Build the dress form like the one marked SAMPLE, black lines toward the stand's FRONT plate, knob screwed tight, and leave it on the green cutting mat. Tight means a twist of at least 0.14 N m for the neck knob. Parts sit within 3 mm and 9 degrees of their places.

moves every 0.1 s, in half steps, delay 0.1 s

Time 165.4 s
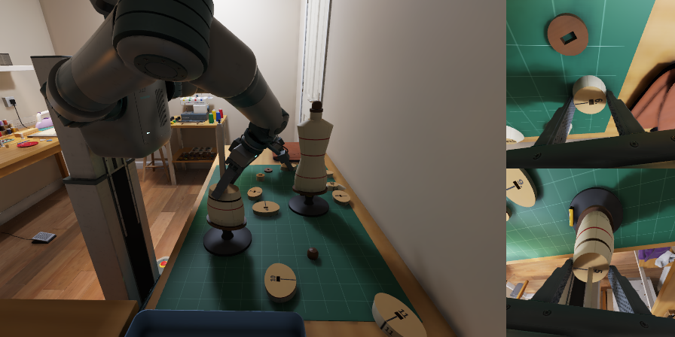C523 R475583413449583521460500408068e473486332 L548624552554584507486500599060e472522608

hold
L499498498
hold
hold
R499502498500500500527 L499480498
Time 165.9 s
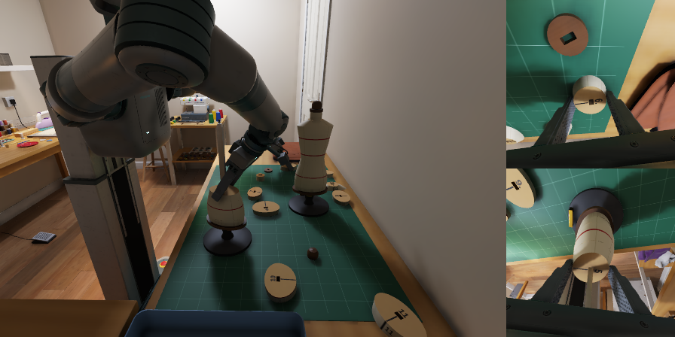C523 R475583413449583521460499408068e473486332 L548624552554584507486500599060e472522608

L497460497500498500500
L492430491499490502500
R499500496 L484406483501480504500
R511490491 L469392464500468506500
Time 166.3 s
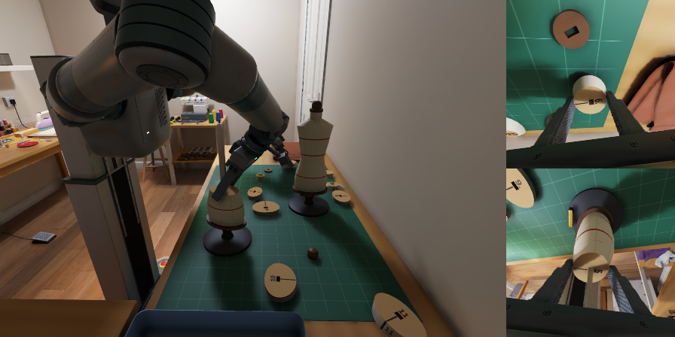C523 R475583413449583521460499408068e473487332 L547617552553584508484501599060e471520609

R526478483501498498500 L456388443500462508500e547458468
R551466467499496496500 L443392425497456510500e567458449
R573464450496492491500 L433396416497454510500e578454431
R594484429494488486500 L430404411497450512500
